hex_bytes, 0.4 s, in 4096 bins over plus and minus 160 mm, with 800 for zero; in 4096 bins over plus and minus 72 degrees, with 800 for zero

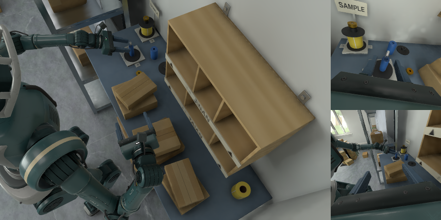R -92 778 339, -32 27 91, 93 -11 36, 88. L -163 965 818, 89 41 19, 21 0 -98, 49. Base. Camera 1053, 2 90 44, 100 -2 0

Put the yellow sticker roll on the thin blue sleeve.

55AA145446DB73C8FA33382C89746A7E16CB8278E3800800800
